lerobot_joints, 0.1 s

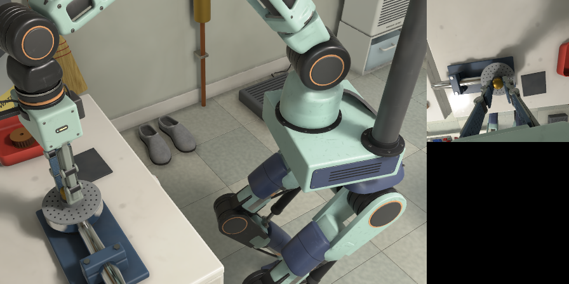R joints 4 34 35 79 -19 73 -173, 551 181 100, 0 0 -100, 43 -90 0, 27. Torso joints 239. Base. Camera 456 776 678, -19 -73 -66, -97 25 0
{"j1.pos": 3.5, "j2.pos": 33.6, "j3.pos": 34.8, "j4.pos": 78.7, "j5.pos": -19.2, "j6.pos": 73.5, "j7.pos": -173.2, "grip.pos": 19, "t1.pos": 239.3, "forward.pos": 0.0, "left.pos": 0.0, "turn_left.pos": 0.0}

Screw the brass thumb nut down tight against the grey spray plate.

{"j1.pos": 3.1, "j2.pos": 33.4, "j3.pos": 34.2, "j4.pos": 78.7, "j5.pos": -18.8, "j6.pos": 73.4, "j7.pos": -170.4, "grip.pos": 0, "t1.pos": 239.3, "forward.pos": 0.1, "left.pos": 0.0, "turn_left.pos": 0.0}
